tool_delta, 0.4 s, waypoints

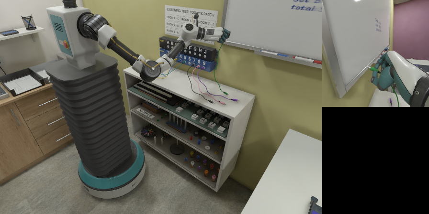R 354 354 1137, 75 57 34, 64 -48 -60, 0, tips 17 36 106, 19 57 108, 6 46 62, -10 43 56, -22 42 51. Base. Camera 1549, -2 58 81, 100 3 0

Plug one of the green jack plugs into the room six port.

R464427490514492485501t502512494i503487490m500499501r500499500l501499501 B500500500
